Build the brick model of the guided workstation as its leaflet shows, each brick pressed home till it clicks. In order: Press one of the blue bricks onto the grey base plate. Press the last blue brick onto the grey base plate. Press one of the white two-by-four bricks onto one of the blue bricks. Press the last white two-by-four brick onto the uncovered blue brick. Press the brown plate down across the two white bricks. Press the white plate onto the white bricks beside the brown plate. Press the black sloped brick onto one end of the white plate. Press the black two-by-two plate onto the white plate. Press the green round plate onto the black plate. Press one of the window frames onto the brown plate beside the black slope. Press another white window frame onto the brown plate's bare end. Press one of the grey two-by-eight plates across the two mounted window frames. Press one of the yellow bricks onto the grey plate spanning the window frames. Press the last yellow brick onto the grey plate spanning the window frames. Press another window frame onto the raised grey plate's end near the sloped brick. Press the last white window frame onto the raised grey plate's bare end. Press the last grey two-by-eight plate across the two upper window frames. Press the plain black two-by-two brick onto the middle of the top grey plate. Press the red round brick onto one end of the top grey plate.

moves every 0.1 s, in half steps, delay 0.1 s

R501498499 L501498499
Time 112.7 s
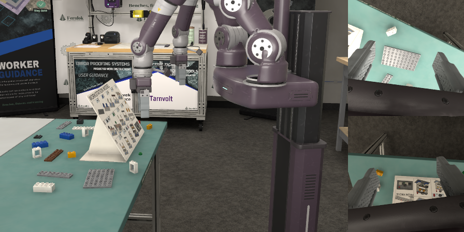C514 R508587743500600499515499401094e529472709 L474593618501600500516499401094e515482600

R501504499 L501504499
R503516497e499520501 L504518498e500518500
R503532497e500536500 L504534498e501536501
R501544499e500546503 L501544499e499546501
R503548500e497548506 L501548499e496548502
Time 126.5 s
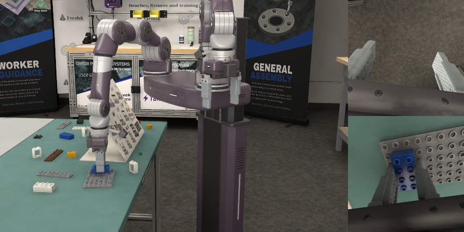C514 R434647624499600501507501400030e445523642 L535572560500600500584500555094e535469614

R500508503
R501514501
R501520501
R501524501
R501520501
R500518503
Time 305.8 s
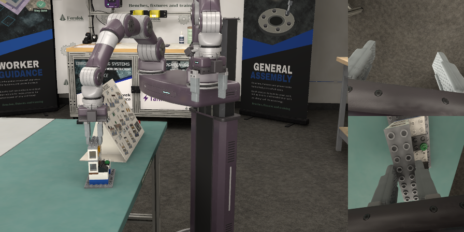C514 R431618611500600501600500506031e450518662 L528572581500600500584500555094e528471636

hold
hold
R500500506500500500517
hold
hold
hold
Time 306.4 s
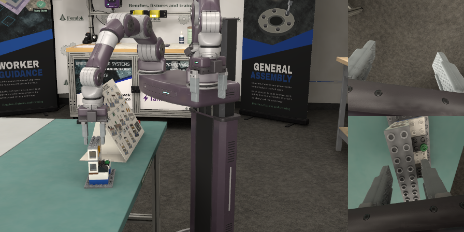C514 R431618611500600501600500506048e451518662 L528572581500600500584500555094e528471636

R497494503
R485476508
R465460517
R430466536
R396484552
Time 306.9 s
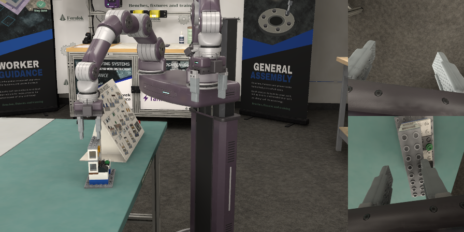C514 R426613614500600500600500506048e449515664 L528572581500600500584500555094e528471636

R381496560500502500500
R381500560
R383500564
R386498572
R401498586
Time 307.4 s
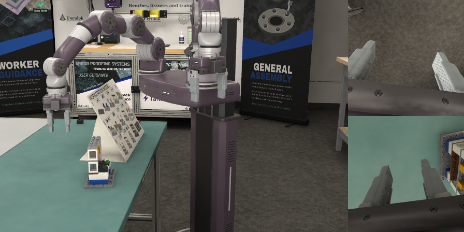C514 R395612629501600500600499505048e432515673 L528572581500600500584500555094e528471636

R416498602
R442500618
R464498629
R484498634501502501500
R497498637
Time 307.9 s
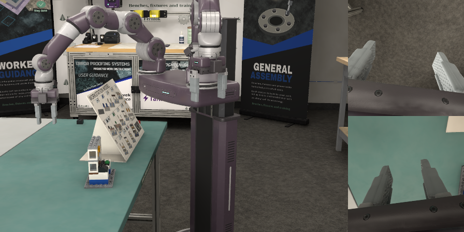C514 R377612659501600499600499505048e421511688 L528572581500600500584500555094e528471636

R501500636
R501500636
R501500639
R503498637
R503498637503502500500
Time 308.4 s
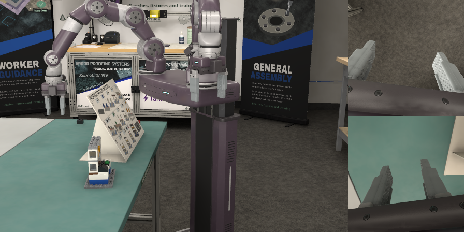C514 R377612695500600499600500504048e420502708 L528572581500600500584500555094e528471636

R502498634
R503500637
R501500636
R501500636
R501498636503502500500
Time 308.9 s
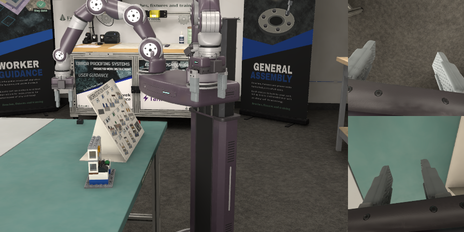C514 R377612731500600499600500504048e419499729 L528572581500600500584500555094e528471636

R503498637
R503500637
R502500634
R502500634
R502502634
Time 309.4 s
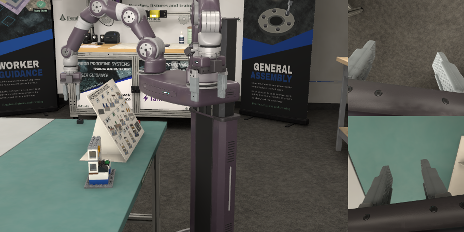C514 R378612768500600499600500503048e420501749 L528572581500600500584500555094e528471636

R501510633503502500500
R502540617
R501574598
R500596562
R502602534
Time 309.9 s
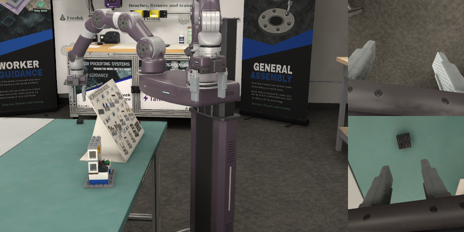C514 R378623798501600499600499502048e419515768 L528572582500600500584500555094e528471636

R501586514
R500564503
R499534499
R500510497
hold
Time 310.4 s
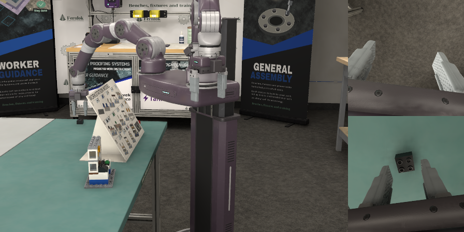C514 R378640801501600500600499502048e415531773 L528572582500600500584500555094e528471636

hold
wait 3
R503498497
hold
hold
hold
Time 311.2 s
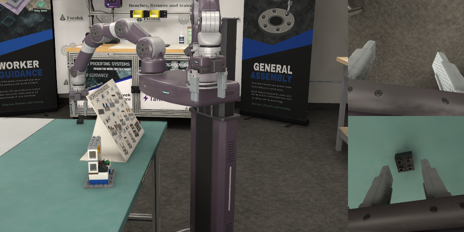C514 R378640801500600500600500502048e415531773 L528572582500600500584500555094e528471636

R499512499
R497528497
R497536497
R500534497
R501524499
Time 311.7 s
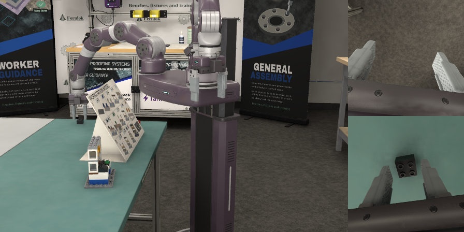C514 R377646800501600500600499502048e414536773 L528572582500600500584500555094e528471636

R503512500
R503504500
hold
hold
hold
R501498499500500500460
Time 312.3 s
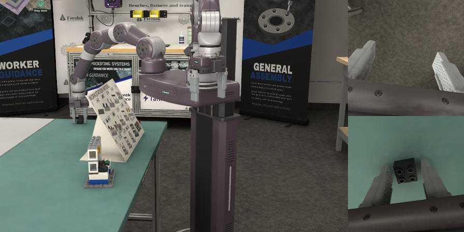C514 R377649800500600500600500502048e414539774 L528572582500600500584500555094e528471636

R501498499500500500460
R500496500500500500469
hold
R502482491
R503456479
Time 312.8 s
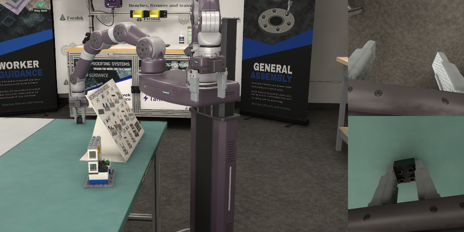C514 R377649800500600500600500502030e414539774 L528572582500600500584500555094e528471636

R502442448
R504448406500498500500
R504462377
R505472364
R504476361
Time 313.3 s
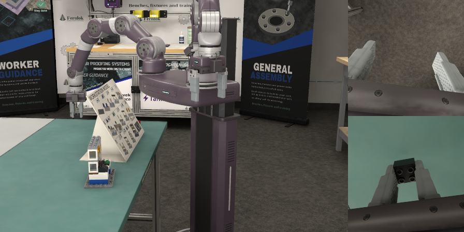C514 R378638783499600501600501502030e413523763 L528572582500600500584500555094e528471636

R506478362
R506478362
R505478364497498500500
R505478364
R505478364
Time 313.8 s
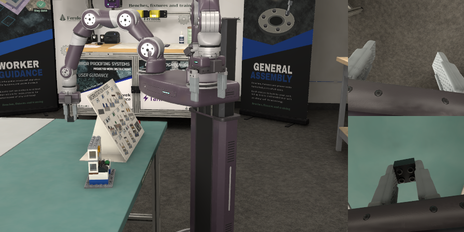C514 R379632746500600502600500503030e412513740 L528572581500600500584500554094e528471636

R506478362
R506478362496498499500
R503478365
R505476364
R506476362
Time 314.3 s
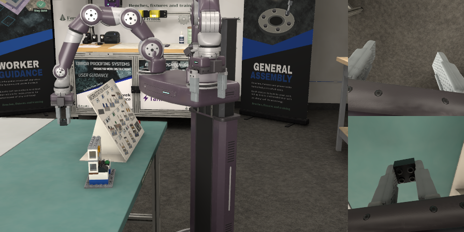C514 R379627711500600501600500504030e414509717 L528572581500600500584500554094e528471636

R506478365
R506478365
R505478367497498500500
R505478367
R508478367
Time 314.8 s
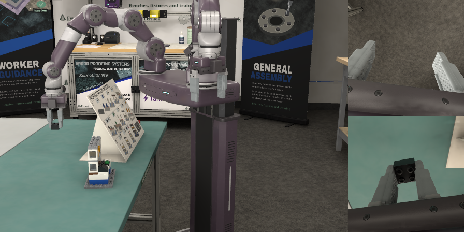C514 R380621674500600501600500504030e419510696 L528572581500600500584500554094e528471636

R518476367
R530476371
R552474380
R576474396497498500500
R596474412
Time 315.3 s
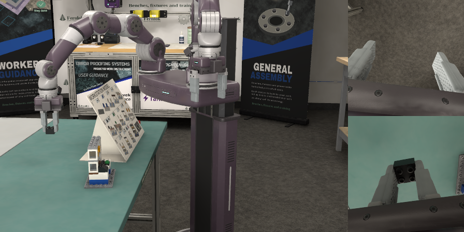C514 R387615640500600501600500505030e426516679 L528572581500600500584500555094e528471636

R611476428
R620478439
R625478446
R618480450500498497500
R611484452
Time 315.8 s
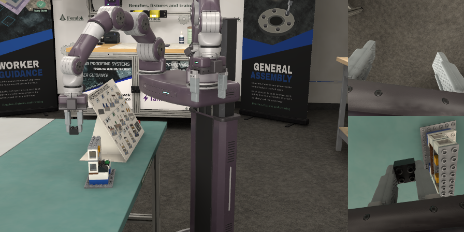C514 R416609620499600500600501505030e443511669 L528572581500600500584500555094e528471636

R590498463
R560516476
R532522489
R511510497
hold
